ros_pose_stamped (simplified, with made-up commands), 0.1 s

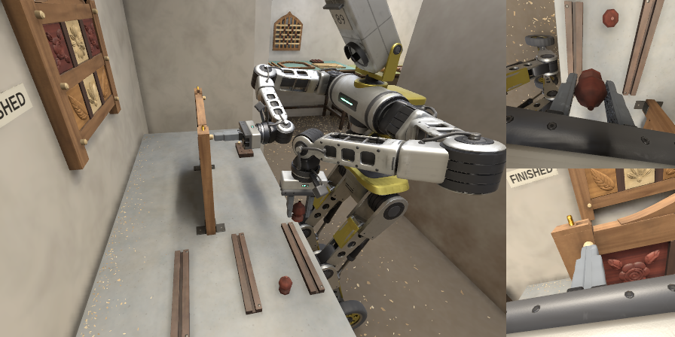R 549 48 359, 100 1 -1, 1 -100 0, 0. L 357 270 222, 0 0 -100, 99 -17 0, 37. Base. Camera 602 775 695, -19 -83 -53, -98 20 3
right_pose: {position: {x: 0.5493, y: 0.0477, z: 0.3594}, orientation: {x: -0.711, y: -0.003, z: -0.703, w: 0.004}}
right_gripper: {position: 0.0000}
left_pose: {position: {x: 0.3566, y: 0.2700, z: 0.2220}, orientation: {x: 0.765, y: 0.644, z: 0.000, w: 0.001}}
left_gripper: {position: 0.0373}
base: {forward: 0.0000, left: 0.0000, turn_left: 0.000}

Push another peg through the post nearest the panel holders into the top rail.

right_pose: {position: {x: 0.5269, y: 0.0484, z: 0.3595}, orientation: {x: -0.711, y: -0.002, z: -0.703, w: 0.004}}
right_gripper: {position: 0.0303}
left_pose: {position: {x: 0.3562, y: 0.2699, z: 0.2224}, orientation: {x: 0.765, y: 0.644, z: 0.000, w: 0.001}}
left_gripper: {position: 0.0275}
